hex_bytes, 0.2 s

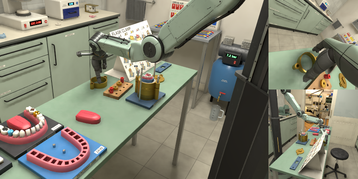R -160 579 1205, 10 99 2, -16 0 99, 111, tips 20 -10 148, 30 117 152, 8 123 150, -13 49 80. Base. Camera 1489, 3 48 88, 100 -6 0

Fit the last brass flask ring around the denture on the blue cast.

8167F18A9800800800081800800800800800800800800800800800800800800800
